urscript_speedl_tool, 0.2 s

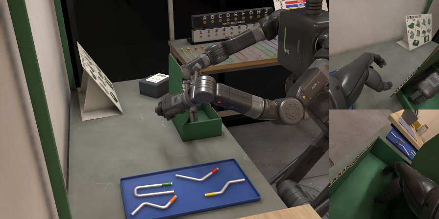R 67 780 1427, 0 100 -2, 21 -2 -98, 82, tips 15 -3 124, 24 94 126, 7 93 125, -10 40 67, -22 39 59. L -10 632 1271, -4 79 62, 100 4 1, 56, tips 15 -11 124, 23 -82 125, 6 -82 125, -10 -40 66, -21 -39 60. Base. Camera 1646, -3 44 90, 100 6 0

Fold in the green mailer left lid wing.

speedl(in_tool([-0.002, -0.003, 0.005, 0.00, 0.00, 0.00]), a=5) # right
rq_move(80) # right
set_thumb([-0.006, 0.020, 0.006]) # right
set_index([0.000, 0.000, 0.000]) # right
set_middle([0.002, 0.016, 0.004]) # right
set_ring([0.000, 0.000, 0.000]) # right
set_little([0.000, 0.000, 0.000]) # right
speedl(in_tool([0.001, 0.002, -0.001, 0.00, 0.00, 0.00]), a=5) # left
rq_move(107) # left
set_thumb([0.000, 0.000, 0.000]) # left
set_index([0.000, 0.000, 0.000]) # left
set_middle([0.000, 0.000, 0.000]) # left
set_ring([0.000, 0.000, 0.000]) # left
set_little([0.000, 0.000, 0.000]) # left
set_base([0.000, 0.000, 0.00])
